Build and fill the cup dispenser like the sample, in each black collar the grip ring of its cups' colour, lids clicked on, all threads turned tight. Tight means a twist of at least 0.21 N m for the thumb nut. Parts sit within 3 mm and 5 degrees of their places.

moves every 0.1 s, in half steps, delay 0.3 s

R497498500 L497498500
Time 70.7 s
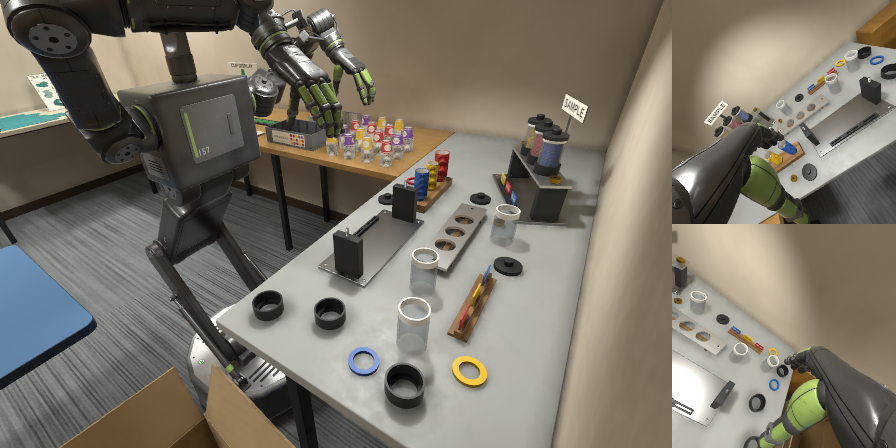C531 R486543415499600500580501440096t515488623i521606624m504606625r487607622l472604602e398493392 L506554516499600500420499561096t515512623i521394624m504394625r487393622l472396602e464529600

hold
R499502506504500499500
R502506514513500497500
R502510524523500496500e501508492
R501510533530500496500e500508490
R503510544537502495500e500512487
R505508556547504494500e502516483
R506504563556506495500e502520480
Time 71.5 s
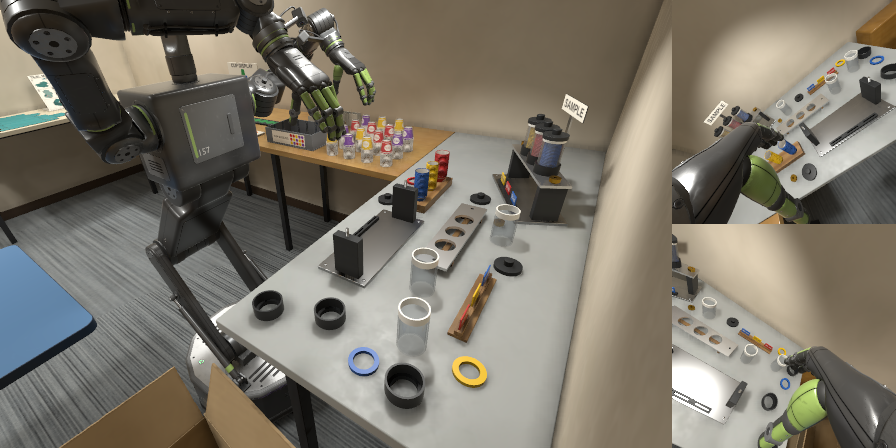C531 R487545421501599515580508441096t515488623i521606624m504606625r487607622l472604602e398494390 L506554516499600500420499561096t515512623i521394624m504394625r487393622l472396602e464529600

R507494567566508495500e499524477
R506482570574512496500e498528473
R508468569580516496500e497530471
R511450564587520498500e497534471
R515436550595524502500e496538470
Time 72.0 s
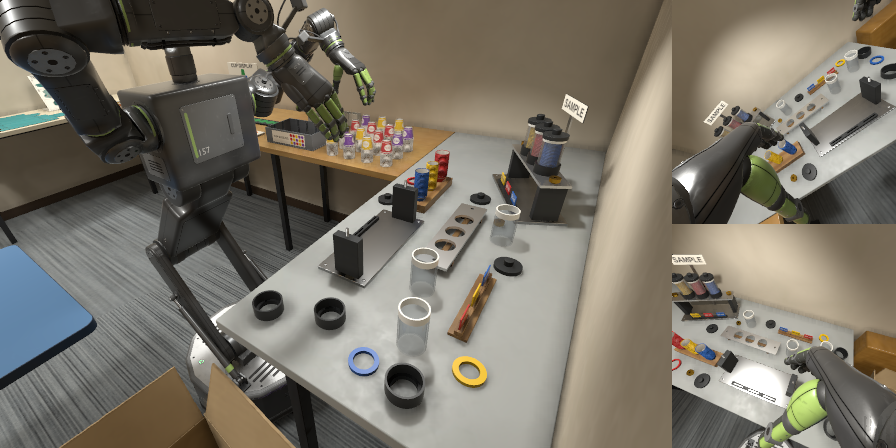C531 R489544440508576565577537448096t515488623i521606624m504606625r487607622l472604602e398500384 L506554516499600500420499561096t515512623i521394624m504394625r487393622l472396602e464529600

R518422532602530507500e494540468
R522412505604534510500e492542468
R528410477610538513500e489544468
R532412445613542518500e487546469
R533424415614544522500e484546472
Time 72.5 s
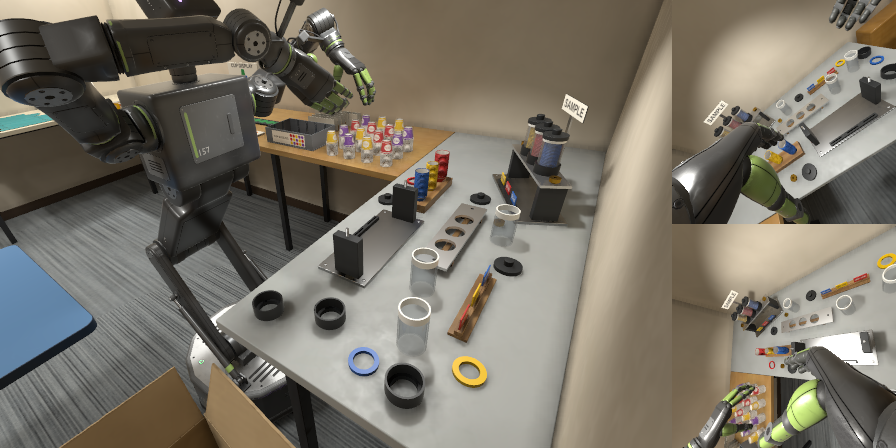C531 R495523453529500596564574481096t515488623i521606624m504606625r487607622l472604602e397510376 L506554516499600500420499561096t515512623i521394624m504394625r487393622l472396602e464529600

R533442389614544525500e484546474
R529464372611544527500
R522490357610546529500
R510512356602546529500e476538481
R500532359596544532500e476534484
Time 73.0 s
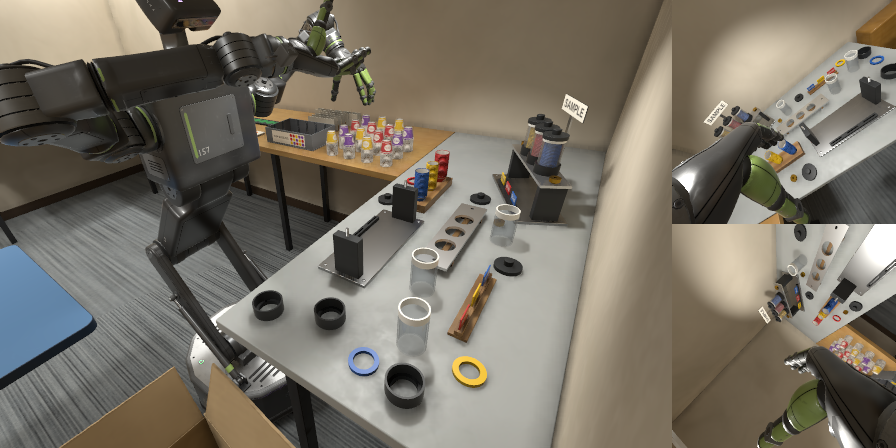C531 R507503426568435534550575543096t515488623i521606624m504606625r487607622l472604602e393521369 L506554516499600500420499561096t515512623i521394624m504394625r487393622l472396602e464529600

R488550367591542531500e476528486
R476562377587542532500e474526488
R466572388582542533500e473524489
R457578398578540534500e471522490
R446582407578540534500e470522492
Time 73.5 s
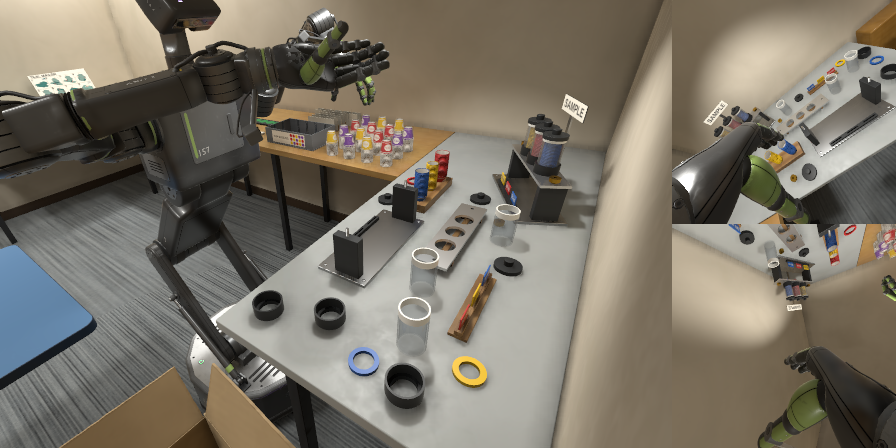C531 R508512389582461458556541572096t515488623i521606624m504606625r487607622l472604602e387528365 L506554516499600500420499561096t515512623i521394624m504394625r487393622l472396602e464529600

R438584422575536534500e471522493
R431584435571534535500e472520495
R425580450569532536500e472522495
R422574466568530535500e471520496
R420566478565526532500e469518497 L499498498
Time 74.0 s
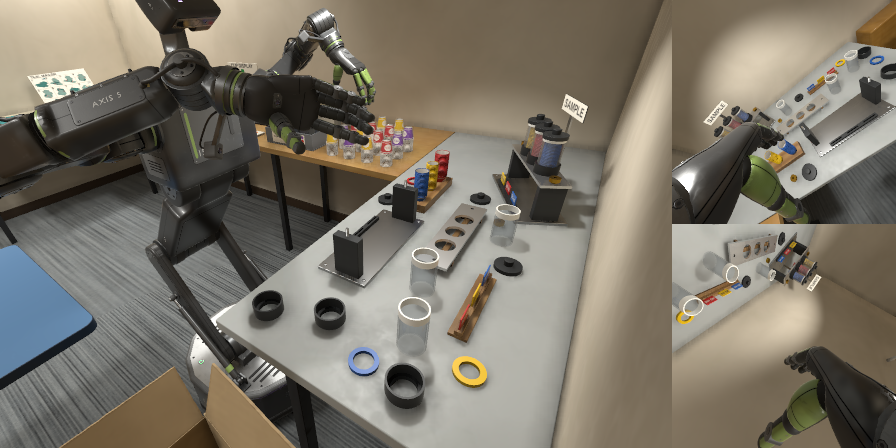C531 R494537363561531427574511567096t515488623i521606624m504606625r487607622l472604602e379535362 L506554516499600500420499561096t515512623i521394624m504394625r487393622l472396602e464529600

R421556490560520531500e472522497
R423544499556516529500e477522498
R430534506553514526500
R436522511548512523500
R442514515539508519500
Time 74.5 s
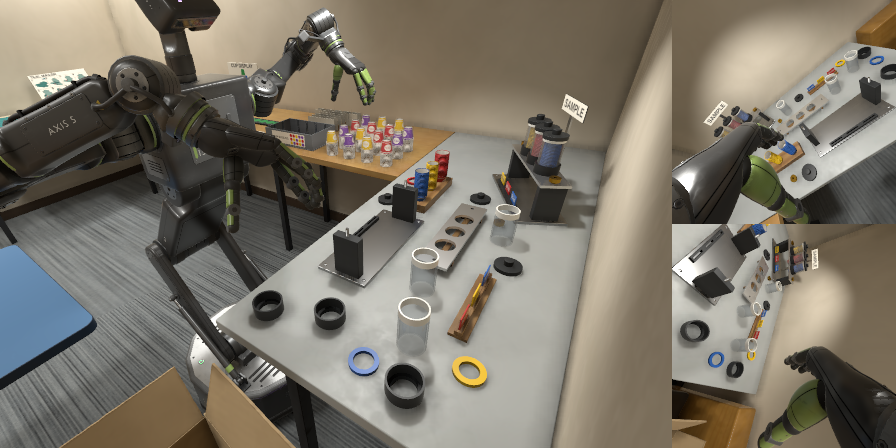C531 R470559357524587456587501550096t515488623i521606624m504606625r487607622l472604602e369542361 L506554516499600500420499561096t515512623i521394624m504394625r487393622l472396602e464529600

R447508515535504517500
R456504513530502514500
R465502511523502512500e490512500
R471500509518502509500
R480498507512500505500
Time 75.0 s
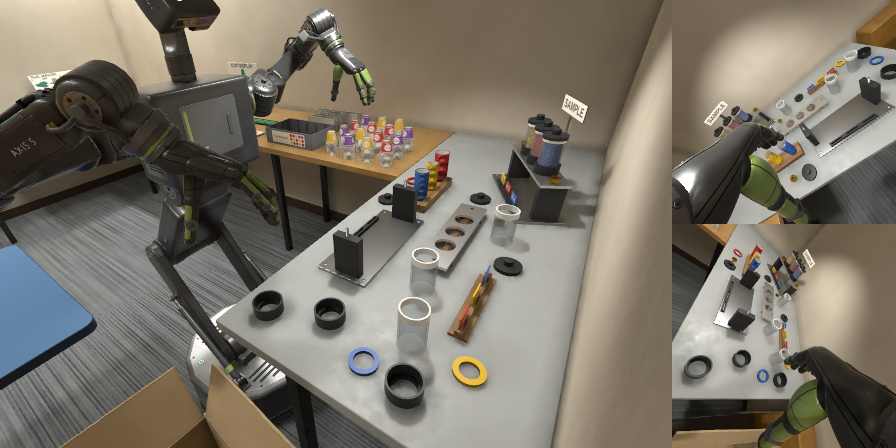C531 R454563362505599490589500545096t515488623i521606624m504606625r487607622l472604602e363544361 L506554516499600500420499561096t515512623i521394624m504394625r487393622l472396602e464529600

R488498505508500504500
hold
hold
hold
R500494500 L498494501
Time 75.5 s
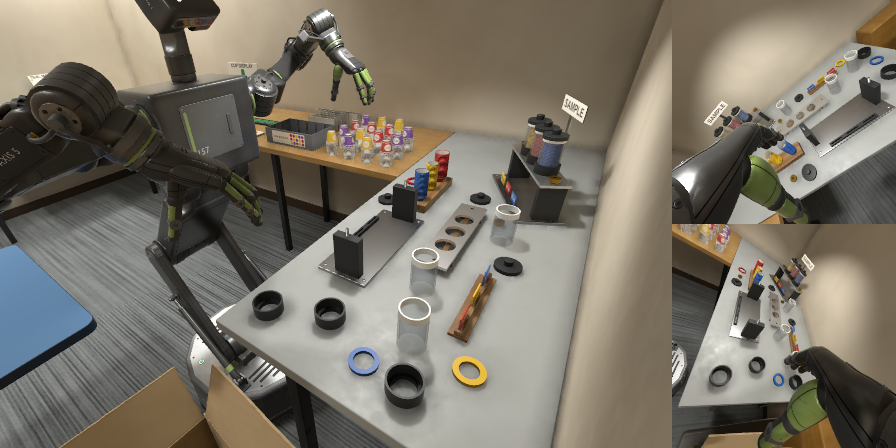C531 R449564363500600500590500544096t515488623i521606624m504606625r487607622l472604602e362546361 L506554516499600500420499561096t515512623i521394624m504394625r487393622l472396602e464529600

R500482500e500484500 L498482501e500484500
R498464501e500466500 L498466501e500466500
R498452501e500456500 L500454500e500454500
R500450500e500454500 L500450500e502452499
R500452500e500454500 L500450500e500454500
R498460501e498458501 L497460500e498458501
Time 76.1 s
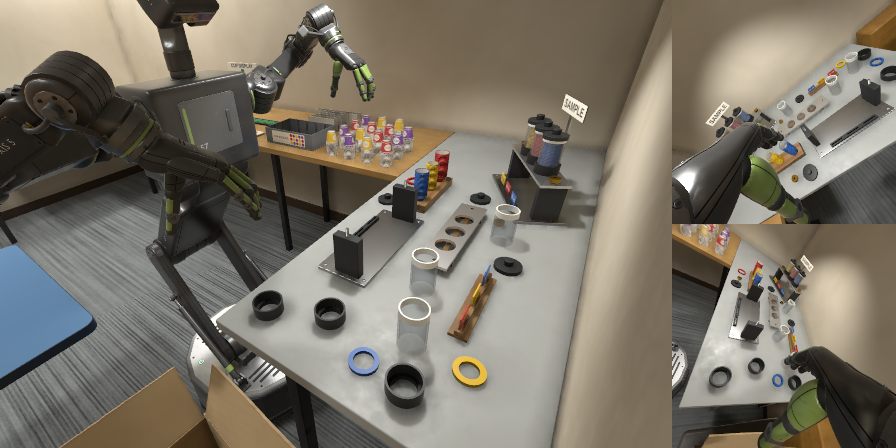C531 R449559363500600500590500544096t515488623i521606624m504606625r487607622l472604602e362542361 L506550516499600500420499561096t515512623i521394624m504394625r487393622l472396602e464526600

R498476501e497472500 L497476500e498472501
L498490501
hold
hold
hold
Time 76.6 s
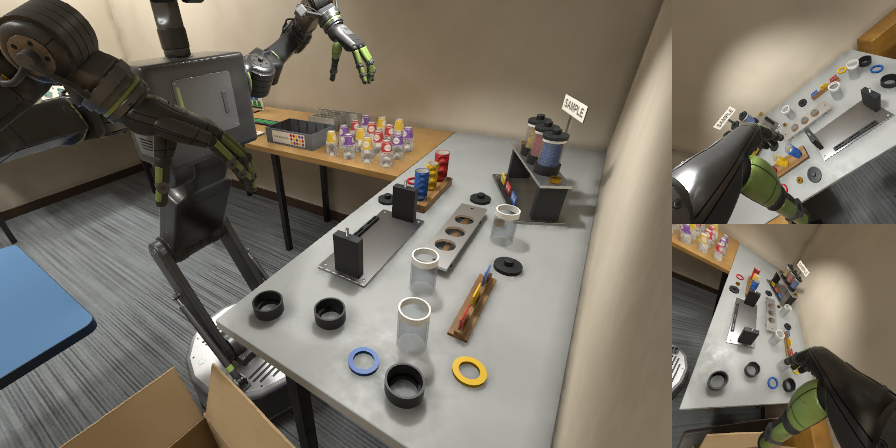C531 R450549363500600500590500544096t515488623i521606624m504606625r487607622l472604602e362531361 L506540516499600500420499561096t515512623i521394624m504394625r487393622l472396602e464514600

hold
B501498497
B506489486
B514476470
B520464454
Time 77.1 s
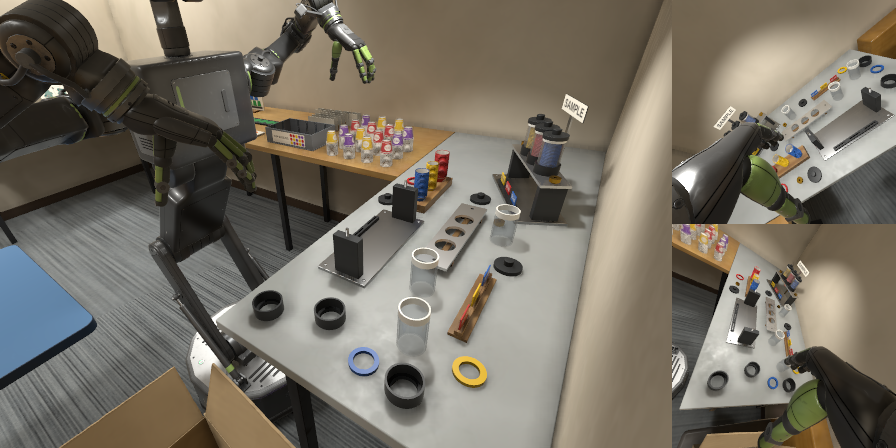C531 R449549363500600500590500544096t515488623i521606624m504606625r487607622l472604602e362531361 L507540516499600500421499561096t515512623i521394624m504394625r487393622l472396602e464514599

B524455443
B527449437
B528447435
B526451439
B522458447
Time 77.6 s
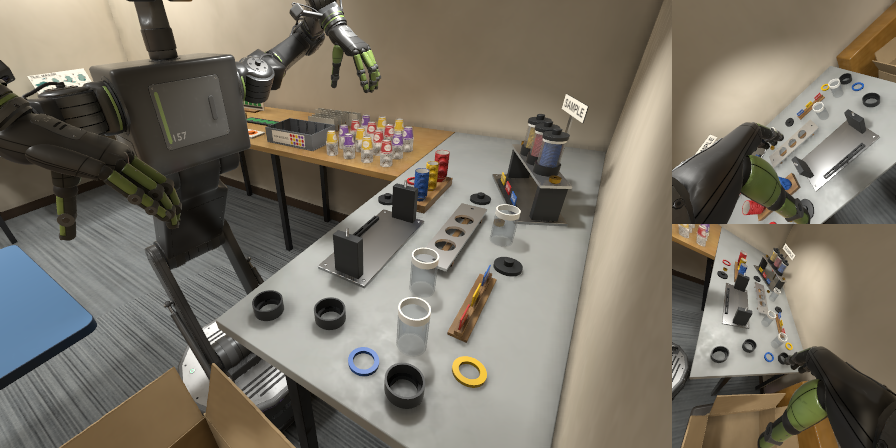C531 R427549338500600500595500530096t515488623i521606624m504606625r487607622l472604602e343531351 L506540480499600500431499572096t515512623i521394624m504394625r487393622l472396602e475514574

B516469460
B510481475
hold
hold
hold
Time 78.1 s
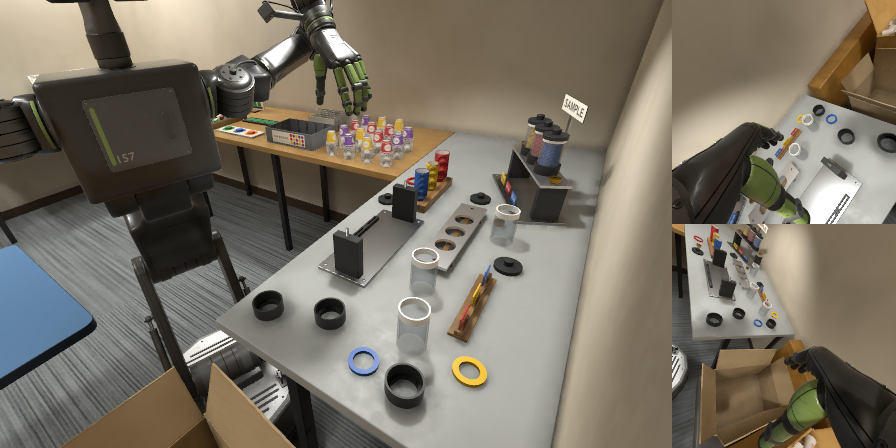C531 R389549308501600500599499510096t515488623i521606624m504606625r487607622l472604602e307531338 L495539432500600501446499584096t515512623i521394624m504394625r487393622l472396602e484514527

hold
hold
hold
hold
hold
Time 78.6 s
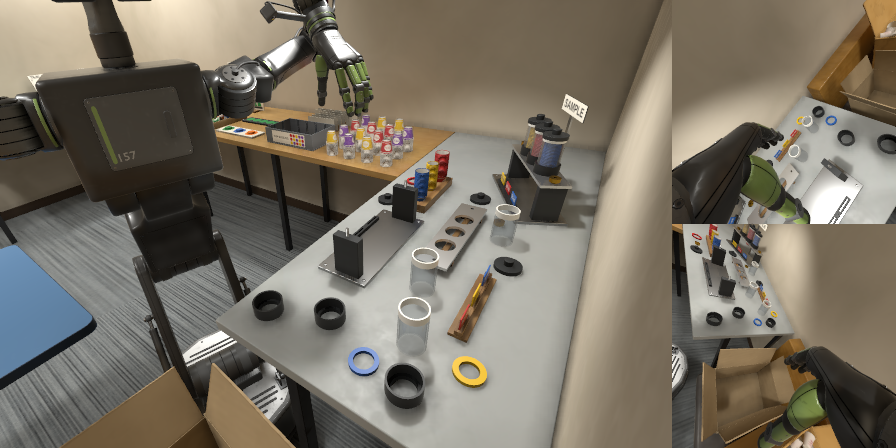C531 R391548310500600500599500510096t515488623i521606624m504606625r487607622l472604602e308531338 L497540434499600500446499584096t515512623i521394624m504394625r487393622l472396602e485514527

hold
hold
hold
Li501500500r500513502l500503502
Li502500500m501500500r501546492l502524507
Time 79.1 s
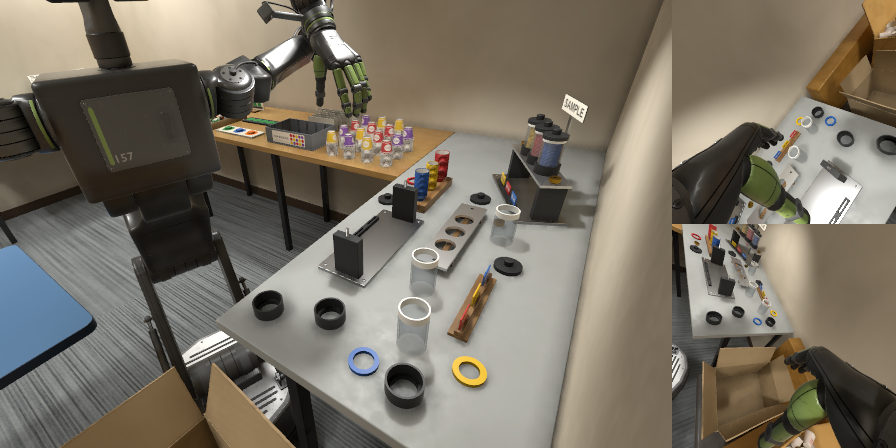C531 R390549310500600500599500510096t515488623i521606624m504606625r487607622l472604602e307531338 L496540433499600501446499584096t515512623i521394624m504394625r487393622l472396602e485514526

Lm502500500r502561468l506556494
Li502500500r502551450l507561465
Lr501521456l504539454
Lr501505475l502511464
Ll500500488
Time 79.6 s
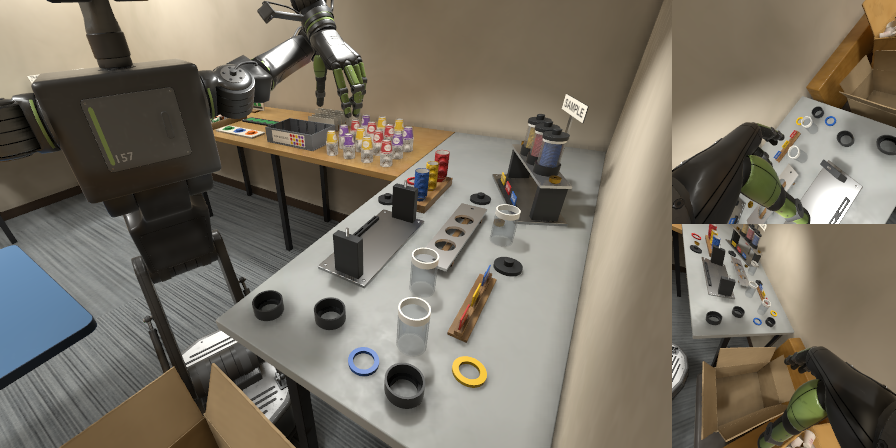C531 R390549309500600500599500510096t515488623i521606624m504606625r487607622l472604602e307531338 L496539433499600501446499584096t515512623i523395624m506394625r489455593l477451597e485514526

Lt500498501i500503501m500502500r501500496l501499494
L514512491500498500500t500488501i500515501m500512500
L535530479500494500500r500500498
L554544468500492500500t500486501i500511500m500512500
L565552462500490500500t500488500i500510500m500512500
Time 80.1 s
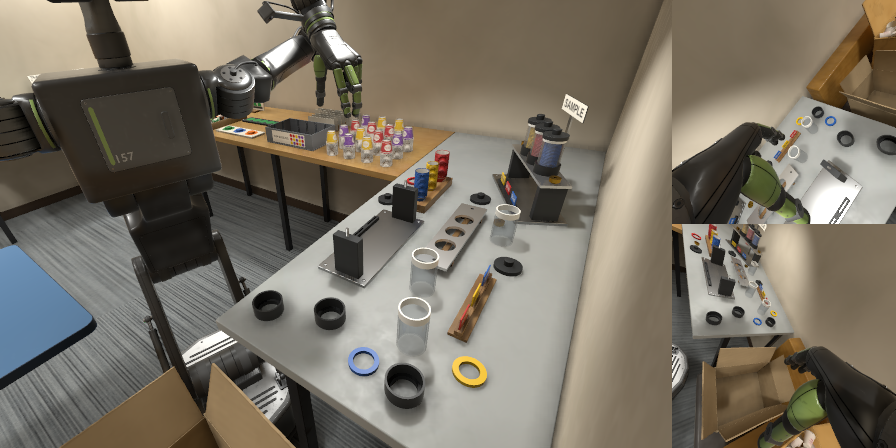C531 R390549310500600500599500510096t515488623i521606624m504606625r487607622l472604602e307531338 L496540433500600500446499584096t515511623i524396625m506395625r490460567l479461561e485514526

L569558458499490498500t500487500i500511500m500512500
L571562457499490498500t500488500i500511500m500512500
L571562457500488497500t500489500i500511500m500512500
L571562457499488498500t500490500i500512500m500512500
L571560457499488498500t500491500i500513500m500512500
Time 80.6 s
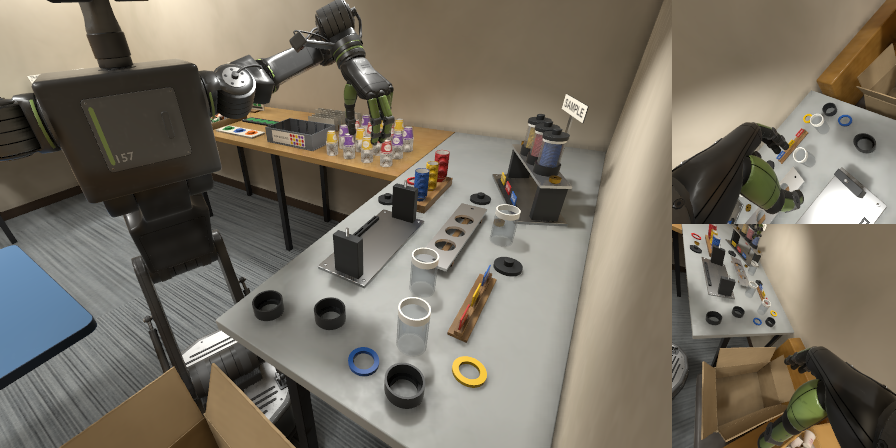C531 R390549309500600500599500510096t515488623i521606624m504606625r487607622l472604602e307531338 L512553423499600501440499580058t515490624i524418626m506416625r490460566l479461559e494517519

L571560457499488498500t500490500i500507500m500512500
L571562457499488498500t500490500i500506500m500505500
L571562457500490497500t500496500m500505500
L571562457500490497500t500496500
L571562457500488497500t500495499i499505499m500505499e510562440
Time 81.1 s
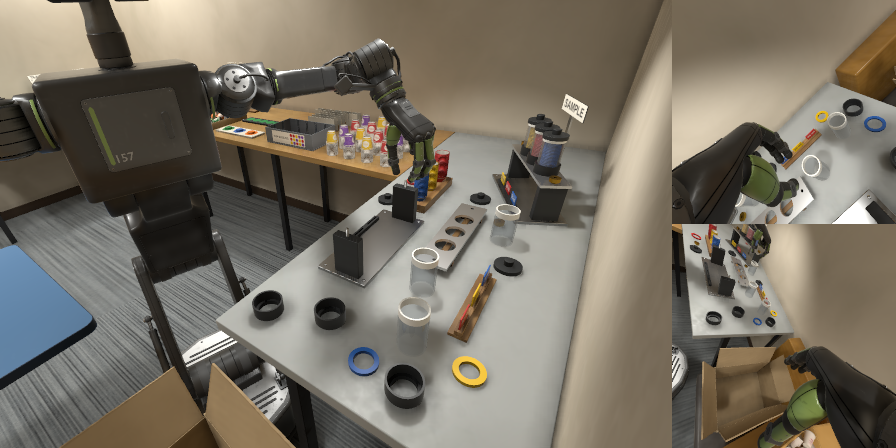C531 R390549309500600500599500510096t515488623i521606624m504606625r487607622l472604602e307531338 L534573410498600500431499572024t515474625i524434626m506435626r490460566l479461559e507541502

L571560457499488498500t500499500i500501500m500501500e507550437
L569560458499488498500t500499500
L568562459499490498500
L563562460500490497500i500499500
L553560467499492496500
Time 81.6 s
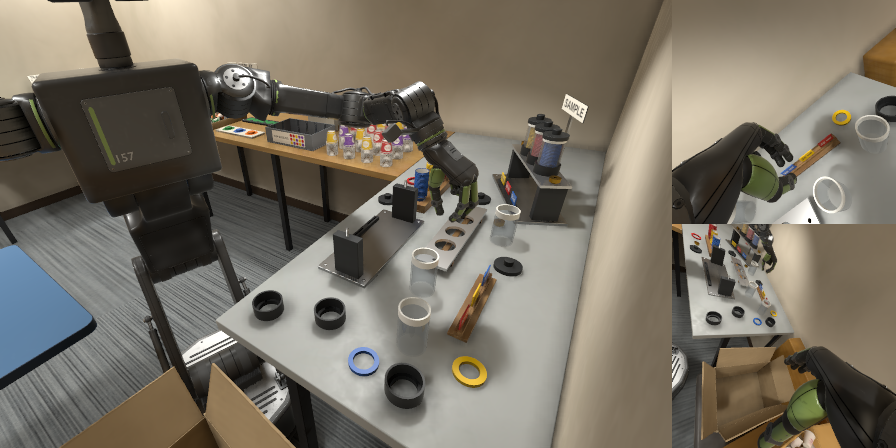C531 R390549309500600500599500510096t515488623i521606624m504606625r487607622l472604602e307531338 L553590398499600500424499565016t515469624i524438626m506438625r490460566l479461559e510557485

L541560474497494497500
L527558485499496498500
L513556494
L504550499499498498500
L500546500
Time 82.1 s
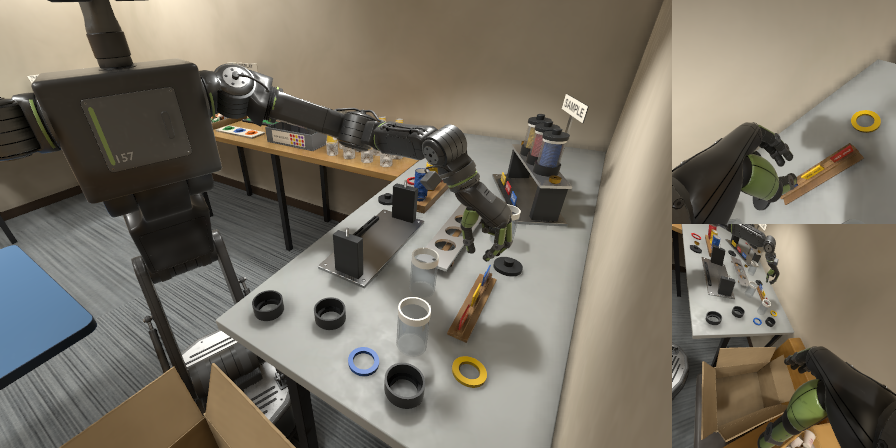C531 R390549309500600500599500510096t515488623i521606624m504606625r487607622l472604602e307531338 L567608390499600500420499560017t515469625i524437626m506437626r490460566l479461559e509566471

L498532501
L498512501
hold
L498498501
hold
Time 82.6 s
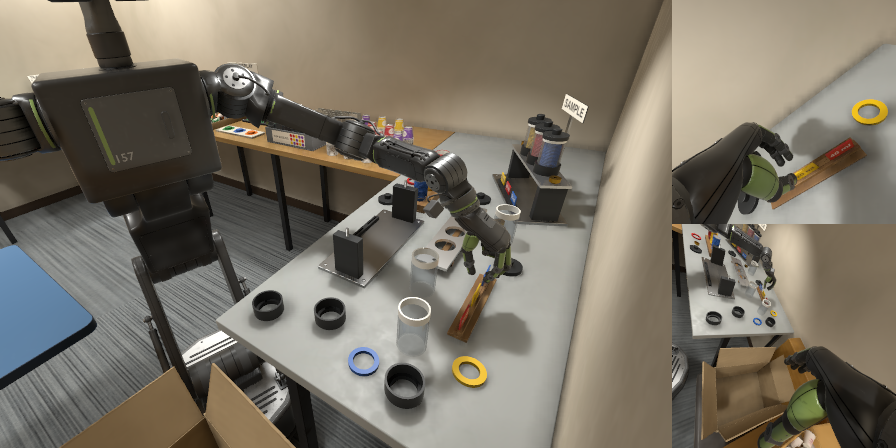C531 R390549309500600500599500510096t515488623i521606624m504606625r487607622l472604602e307531338 L567618389499600500419500559017t515469625i524437626m506437626r490460566l479461559e508569470

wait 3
L497496503
L496494501
L497494503
hold
hold
L497514497502502499500
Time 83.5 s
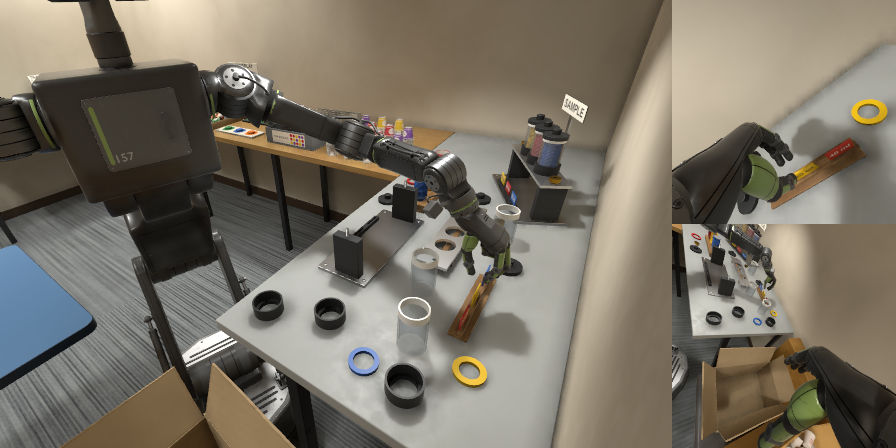C531 R390549309500600500599500510096t515488623i521606624m504606625r487607622l472604602e307531338 L567618389499600500419500559017t515469625i524437626m506437626r490460566l479461559e508570470

L496530493
L495538494
L496536498
L498532501
L498526501
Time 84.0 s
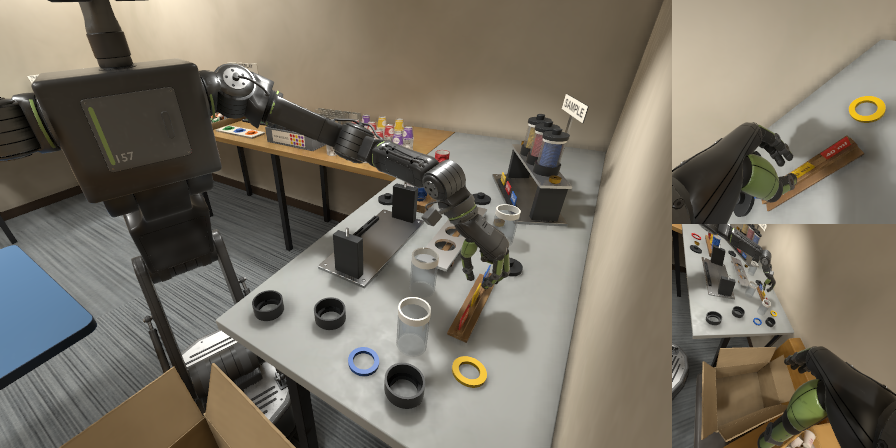C531 R390549309500600500599500510096t515488623i521606624m504606625r487607622l472604602e307531338 L567623388500600500420500560017t515469625i524437626m506437626r490460566l479461559e507572468

L498514501
hold
L498498501
hold
Lt500494500i500506500m500505500
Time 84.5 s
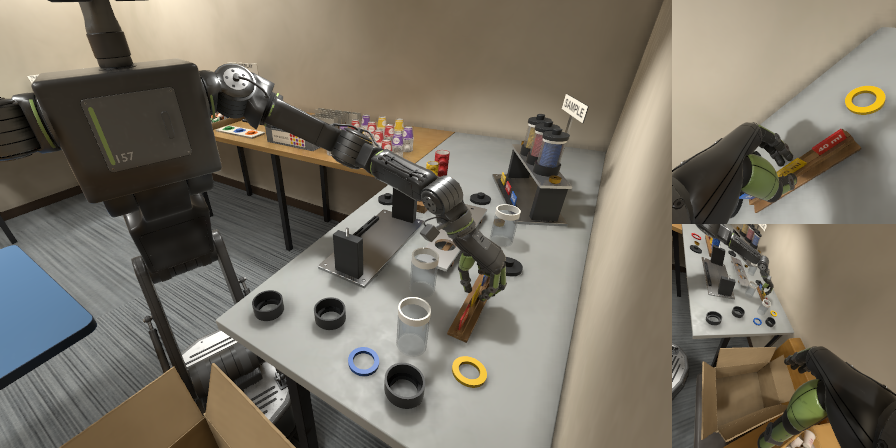C531 R390549309500600500599500510096t515488623i521606624m504606625r487607622l472604602e307531338 L567630388500600500420500560017t515469625i524437626m506437626r490460566l479461559e505574467

L500498500
L502498499i500506500m500506500
Lt500495500i500506500m500506500
L498496501t500495500i500506500m500505500
Lt500495500i500506500m500506500
Lt500498499i500503499m500501499
L498494501t503475489i497513494m499511493r500499499l500500499
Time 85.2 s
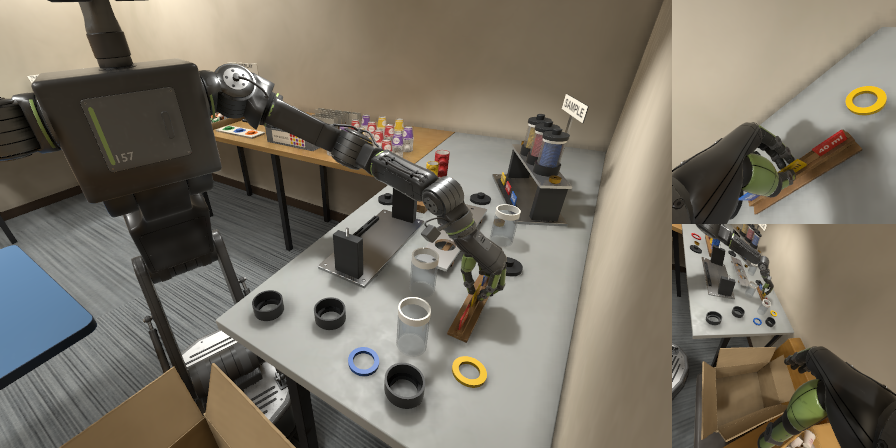C531 R390549309500600500599500510096t515488623i521606624m504606625r487607622l472604602e307531338 L567630388500600500420500560002t515462625i524445626m506445626r490460566l479461559e505574466

L498482501t507455470i494522487m498521485r500500497l500500497
L500466503499502498500t511446454i491529481m498528479l501500497
L498456510499504498500t511447455i491529481m498527480r500500497
L494454524500506500500t510449457i491531481m497528480r500500497l501499497
L486460556500514500500e511470569
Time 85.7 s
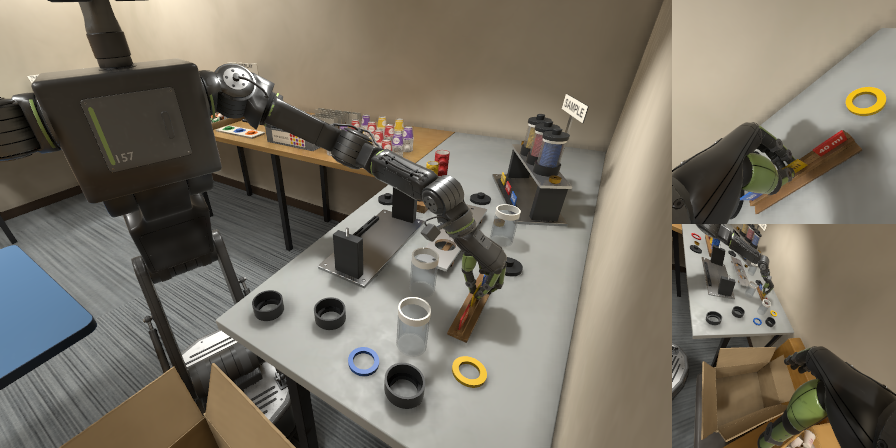C531 R390549309500600500599500510096t515488623i521606624m504606625r487607622l472604602e307531338 L567627388500600500420500560000t515459624i524448625m506447625r490460564l479461558e506573467

L482468585499522498500r500500497
L479476603497528497500i491532480r500500497l500500498
L478482604497530497500
L476486603499528498500
L472488598499524498500t509450458m497528479r500499498l500499498
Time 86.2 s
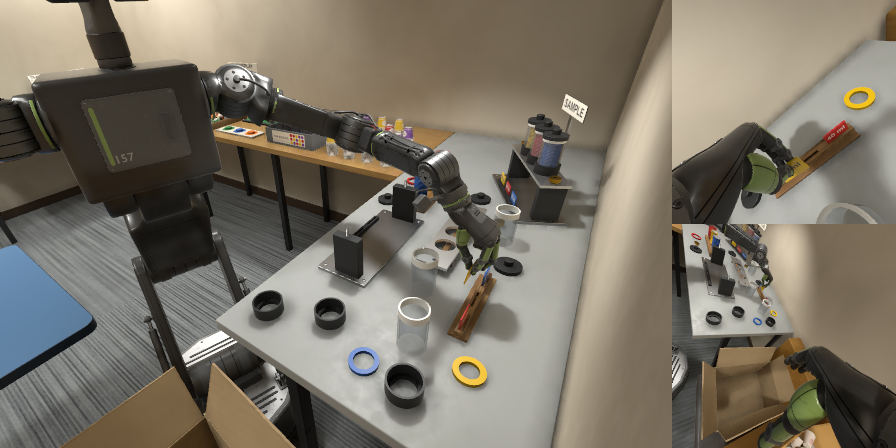C531 R390549309500600500599500510096t515488623i521606624m504606625r487607622l472604602e307531338 L565618399501600500426501568000t516458623i524447626m506447625r490460560l479460554e508566482

L467490595500520497500
L460492596500516497500
L456494594497508497500r499499499l500499499
L453494594497500497500
L445498590499492498500
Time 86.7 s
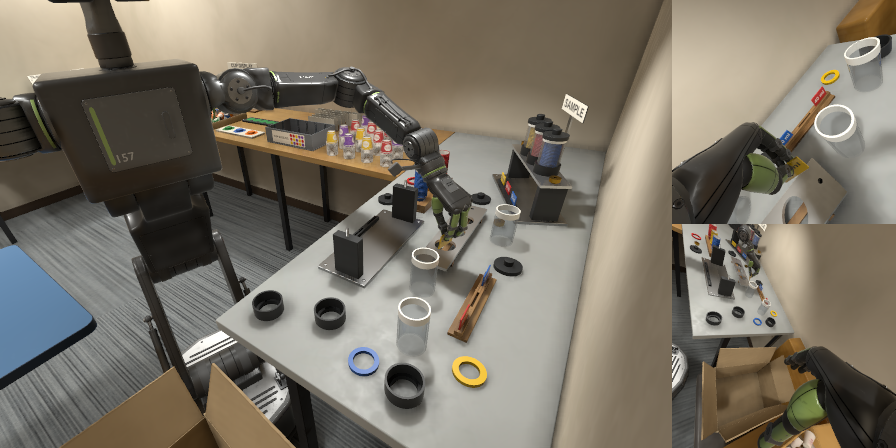C531 R390549310500600500599500510096t515488623i521606624m504606625r487607622l472604602e307531338 L556616428504600498446504584000t516457623i524447626m506447625r491459557l479459551e505530507

L438500588497486500500r500498499
L432504580497482500500
L429504574497478500500
L428504576497474500500
L428504576496472498500
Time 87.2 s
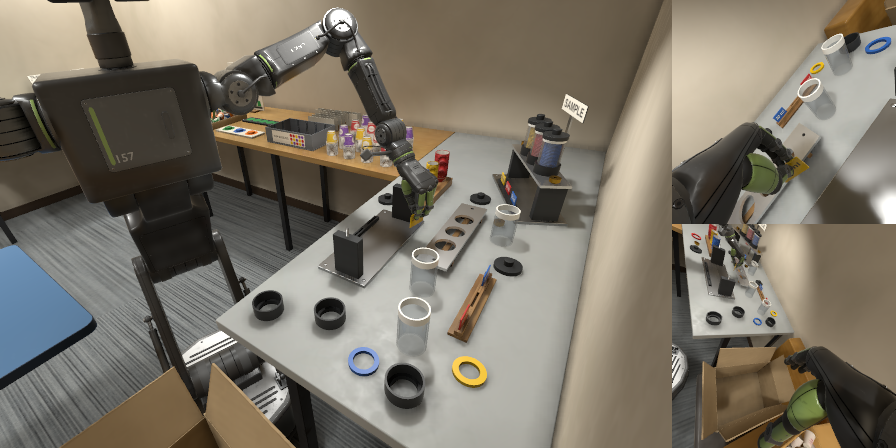C531 R390549310500600500599500510096t515488623i521606624m504606625r487607622l472604602e307531338 L542615453506600496441507580000t516457623i524447626m506447625r490458556l478458551e499504505

L428506573496474498500
L434512565497476500500
L459524542497484500500
L479536522498492501500
L494526508
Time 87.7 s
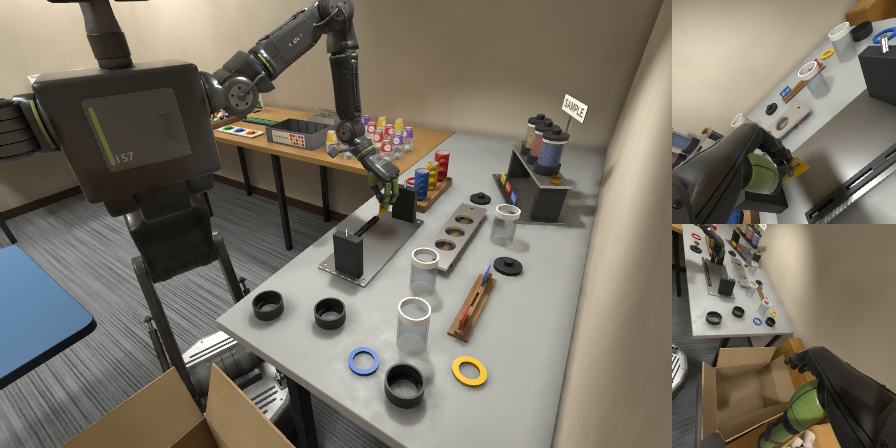C531 R390549309500600500599500510096t515488623i521606624m504606625r487607622l472604602e307531338 L524617471509599494425510565000t516457623i524447626m506447625r490457556l478458550e497498502

L498510501
hold
Lt509450459i491533479
hold
L498498501
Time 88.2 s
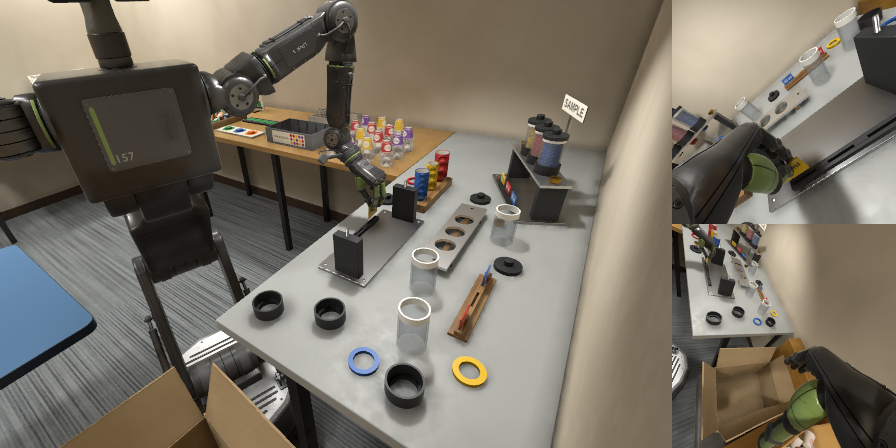C531 R390549310500600500599500510096t515488623i521606624m504606625r487607622l472604602e307531338 L519623476509599494420511559000t516457623i524447626m506447625r490457556l478458550e499503504

hold
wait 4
L493502498506502492500
L489508493511504485500
L488510492512504483500
L491510495512504483500
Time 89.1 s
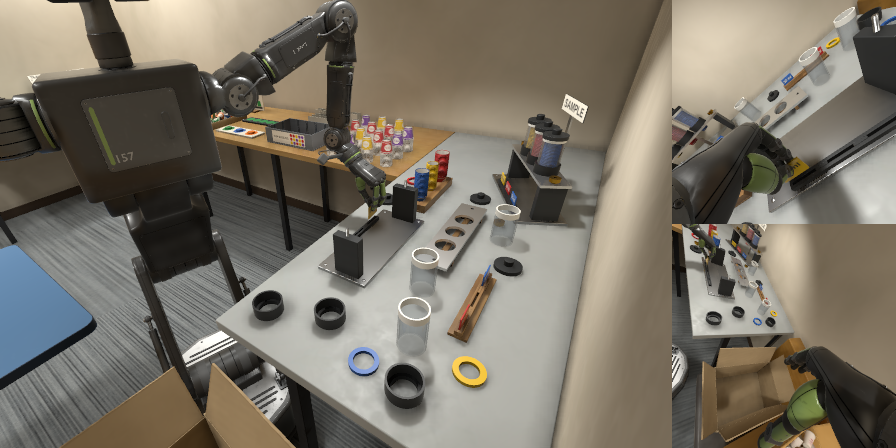C531 R390549310500600500599500510096t515488623i521606624m504606625r487607622l472604602e307531338 L519623476509599494420511559000t516458623i524447626m506447625r490457556l478458550e500504504

L495508497508502491500
L497506500
L497504503
hold
L495500504
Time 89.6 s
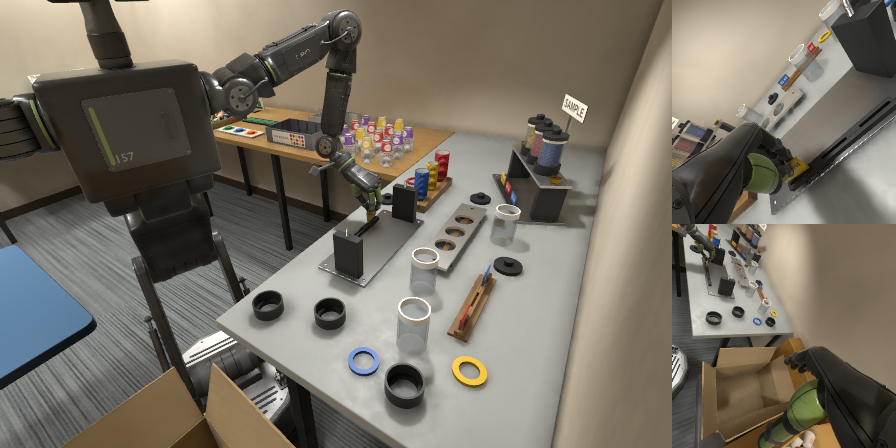C531 R390549310500600500599500510096t515488623i521606624m504606625r487607622l472604602e307531338 L517625475521598503423514562000t516458623i524447626m506447625r490457556l478458550e502509504

hold
L498500501498500501500
L500502500495500504500t509451460
L500504503489500506500
L501504504485500510500
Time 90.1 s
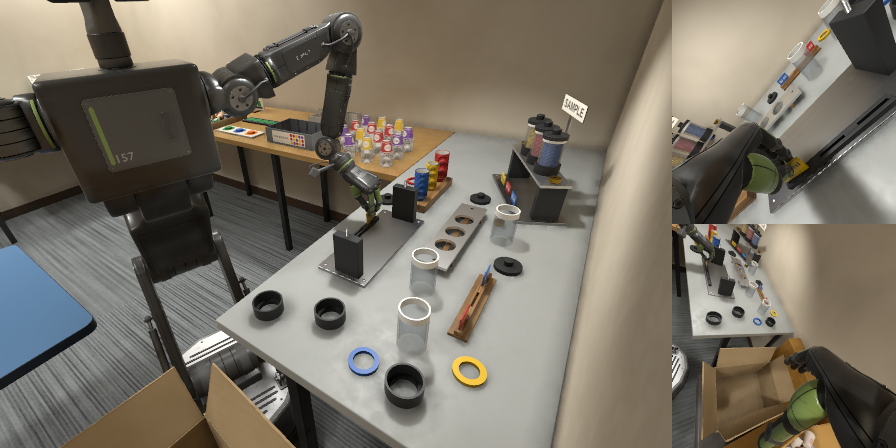C531 R390549309500600500599500510096t515488623i521606624m504606625r487607622l472604602e307531338 L517626475521598503423514562000t516458623i524447626m506447625r490457556l478458550e502510504

L504504507483500511500
L504506507485500513500
L502506506489500509500
L501506504494500505500
L500506503
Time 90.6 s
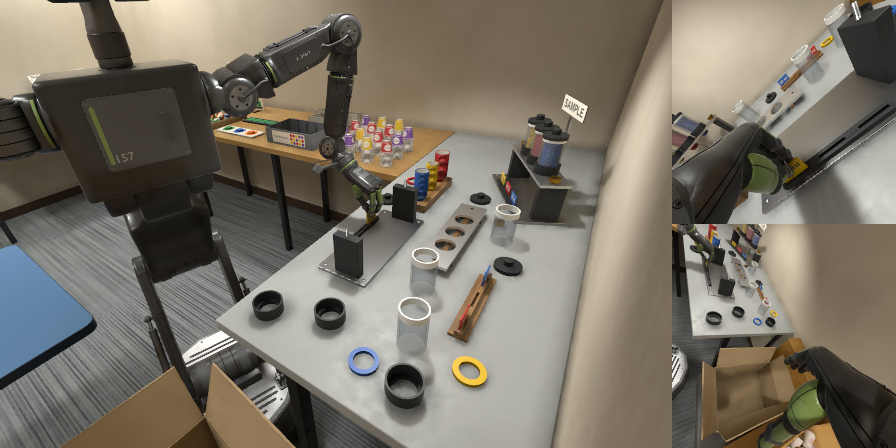C531 R390549310500600500599500510096t515488623i521606624m504606625r487607622l472604602e307531338 L517628476514599493422515561000t516458623i524447626m506447625r490457556l478458550e502511505

L498504501
hold
hold
Lt505459474i493526486m498522486
Lt501484494i498509496m499508496
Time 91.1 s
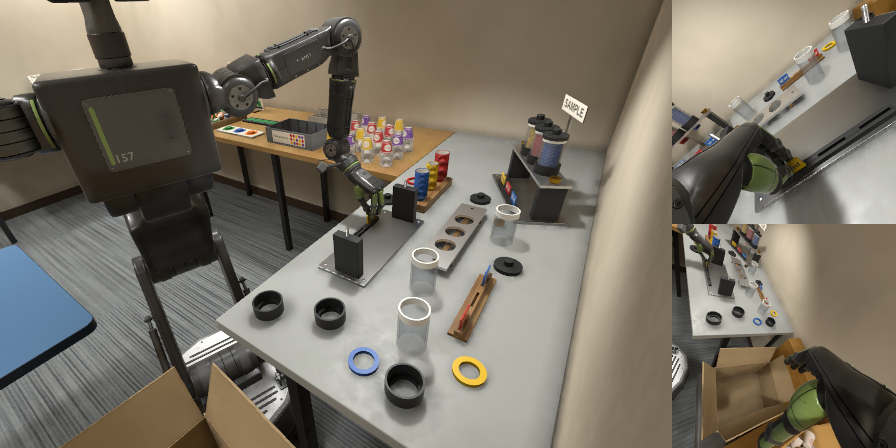C531 R390549310500600500599500510096t515488623i521606624m504606625r487607622l472604602e307531338 L518630476509599488421515560000t516458623i524447626m506447625r490457556l478458550e502512506

L498496501t500501500i500499500m500499500
L498492501t500503500i500497500m500497500
L498478501t500504499i500495500m500495500
L497460500t500511499i500490499m500489499r500502504l500501503
L497438500t500510500i499492499m500491500
L497420500t500506501i499495500m500496500r500502507l501502506
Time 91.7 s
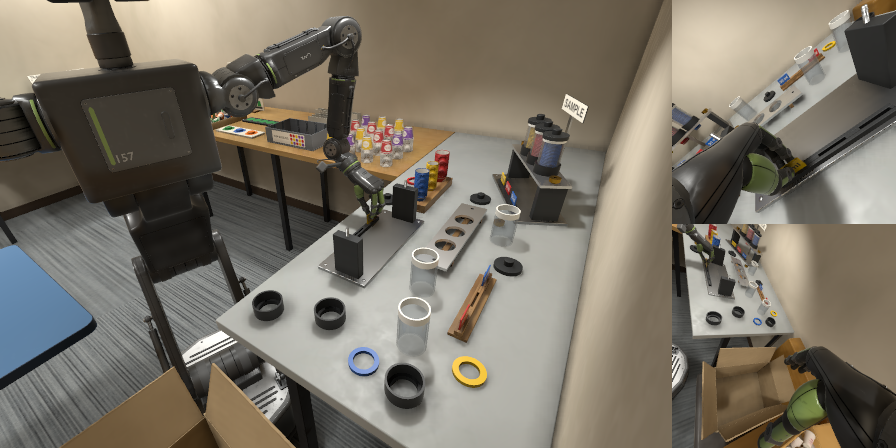C531 R390549310500600500599500510096t515488623i521606624m504606625r487607622l472604602e307531338 L518629476509599488421515560001t516461624i524445626m506445625r490457556l478458550e502512506

L497412500i500499500l500501503
L497412500i500501500r500500504
L497424500r500500502l500500502
L498442501r500500502
L498468501r500500502
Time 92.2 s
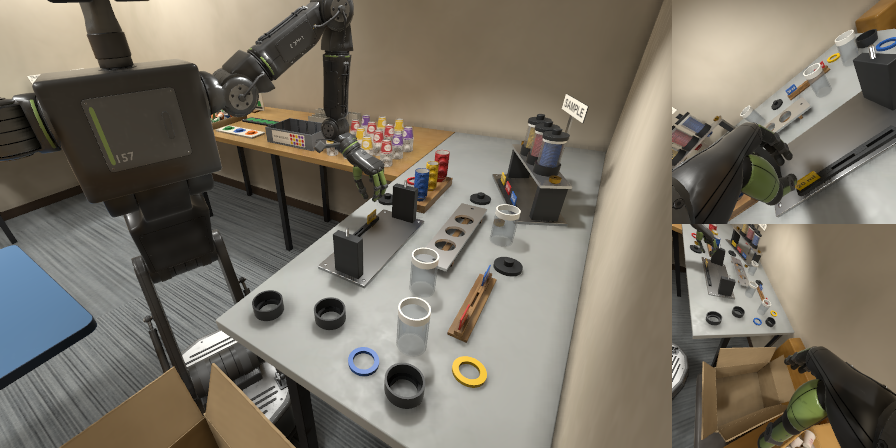C531 R390549310500600500599500510096t515488623i521606624m504606625r487607622l472604602e307531338 L517610476510599488421515560018t516470624i524436625m506437625r490460563l478460556e493490499

L498490501l500500502
hold
hold
Ll501500501
hold
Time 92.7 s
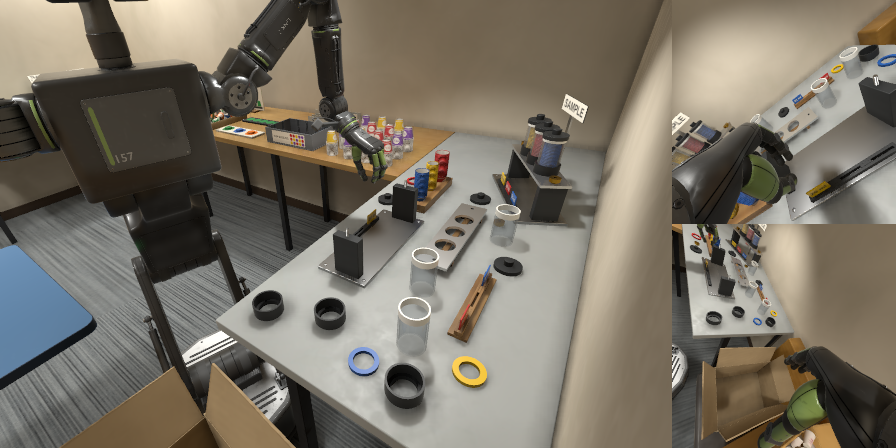C531 R390549309500600500599500510096t515488623i521606624m504606625r487607622l472604602e307531338 L517600476510599488421515560018t516470624i523437625m506437625r490459566l478461558e488482497

B500502501
B499510504
B499522509
B498533514
B497542517
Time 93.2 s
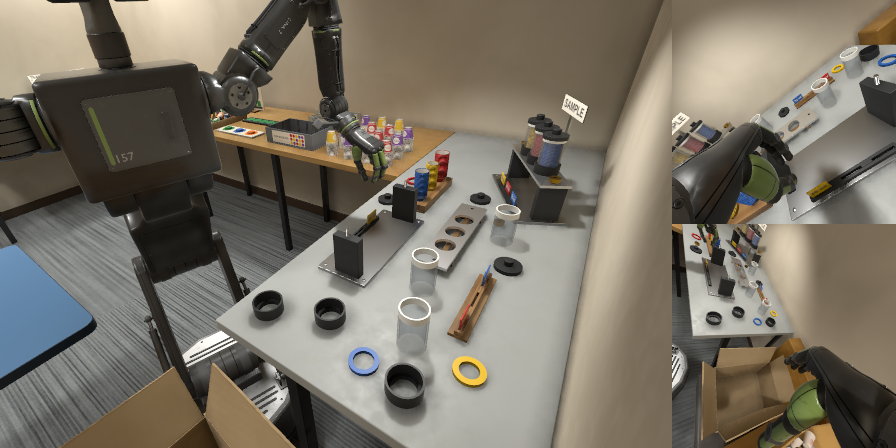C531 R391549310500600500599500511096t515488623i521606624m504606625r487607622l472604602e308531338 L517600477510599488421515560018t516470624i523437625m506437625r490459566l479461560e488482497

B496549520
B496555523
B495558525
B495558524
B495556524
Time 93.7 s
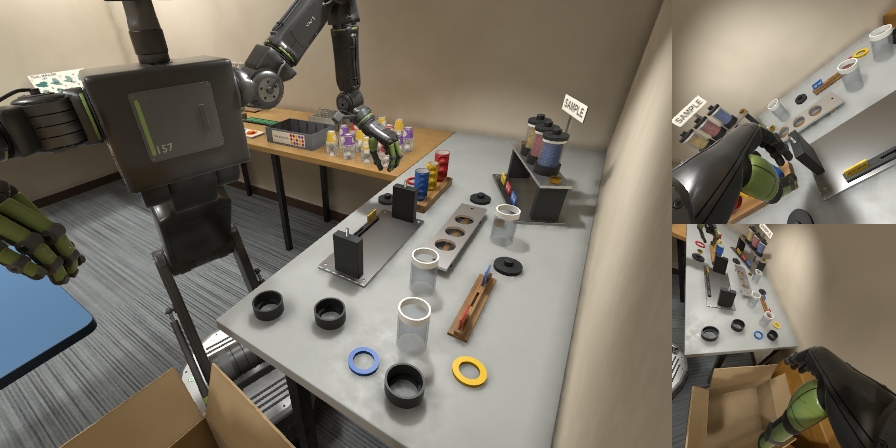C531 R420549326500600500598500518096t515488623i521606624m504606625r487607622l472604602e335531348 L535600501510599489417515554018t516470624i523437625m506437625r490459566l479461560e504483520

B496552522
B497546519
B497539516
B498528512
B499517507
